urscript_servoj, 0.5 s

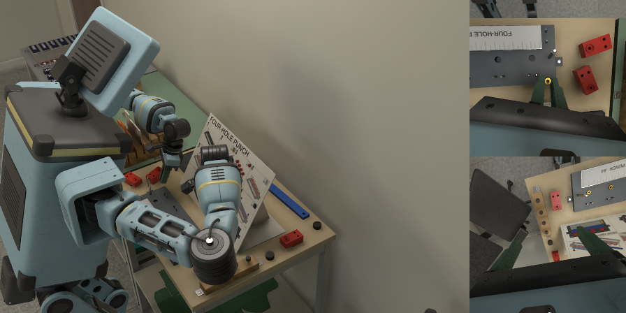R joints 108 71 -80 136 95 -96 65, 341 -295 241, 0 0 -100, 1 100 0, 110. L joints 92 34 -92 109 88 -94 60, 356 147 78, -33 10 -94, 27 96 1, 13. Torso joints 456. Base. Camera -168 -1279 1280, 40 69 -60, 85 -53 -4
servoj([1.8923, 1.2436, -1.3962, 2.3653, 1.6607, -1.6755, 1.1343]) # right
rq_move(0) # right
servoj([1.6041, 0.6007, -1.6079, 1.9050, 1.5411, -1.6320, 1.0461]) # left
rq_move(226) # left
set_torso([0.456])
set_base([0.000, 0.000, 0.0000])

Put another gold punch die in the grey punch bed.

servoj([1.8933, 1.2418, -1.3957, 2.3657, 1.6611, -1.6766, 1.1365]) # right
servoj([1.5409, 0.3801, -1.6087, 1.8962, 1.5229, -1.5403, 1.4970]) # left
rq_move(255) # left
set_base([0.000, 0.000, 0.0001])
